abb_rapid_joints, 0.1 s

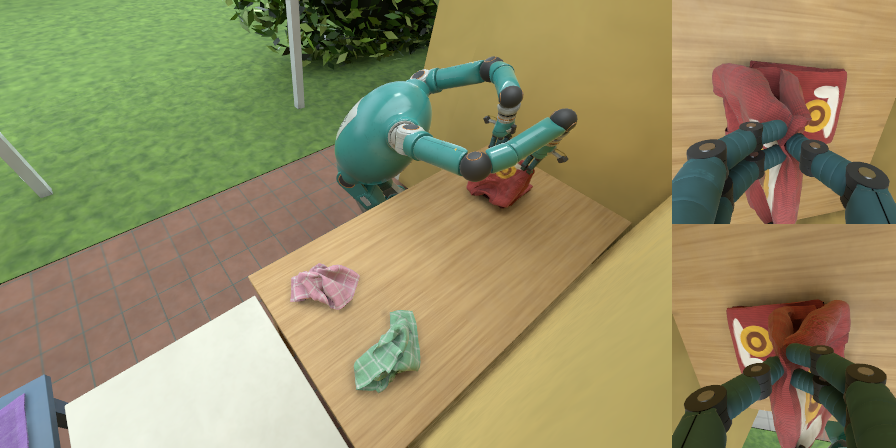R joints 127 78 -68 88 -67 96 -7, 556 -227 1014, 7 25 -97, -62 -75 -24, 1, tips 0 -7 146, 12 10 146, -12 12 146. L joints 152 17 -79 70 -75 101 138, 447 -149 1012, 23 12 -97, 58 78 24, 0, tips 0 10 145, 12 -6 145, -12 -5 147. Torso joints 336. Base. Camera 97 -1324 1763, -16 63 -76, 96 28 2
T_ROB_R: MoveAbsJ [126.8,77.7,-67.5,87.8,-66.7,96.2,-6.7], vmax, fine, tool0;
T_ROB_R: g_MoveTo 1.0;
T_ROB_R: Set_thumb [0.0,-7.4,145.6];
T_ROB_R: Set_index [11.5,9.6,146.1];
T_ROB_R: Set_middle [-11.5,11.7,145.7];
T_ROB_L: MoveAbsJ [151.9,16.8,-79.0,70.4,-74.6,100.5,138.3], vmax, fine, tool0;
T_ROB_L: g_MoveTo 0.0;
T_ROB_L: Set_thumb [0.0,9.7,145.0];
T_ROB_L: Set_index [11.5,-5.8,145.3];
T_ROB_L: Set_middle [-11.5,-4.9,146.5];
Set_torso [336.2];
Set_base [0.0,0.0,0.0];

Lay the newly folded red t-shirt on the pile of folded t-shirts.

T_ROB_R: MoveAbsJ [126.5,75.1,-68.1,86.3,-67.9,95.7,-6.3], vmax, fine, tool0;
T_ROB_R: g_MoveTo 0.0;
T_ROB_R: Set_thumb [0.0,9.8,136.5];
T_ROB_R: Set_index [11.5,-2.9,140.9];
T_ROB_R: Set_middle [-11.5,-0.7,140.8];
T_ROB_L: MoveAbsJ [150.0,19.3,-79.2,72.7,-74.9,99.5,137.9], vmax, fine, tool0;
T_ROB_L: Set_thumb [0.0,-6.9,136.4];
T_ROB_L: Set_index [11.5,4.3,139.8];
T_ROB_L: Set_middle [-11.5,9.1,139.5];
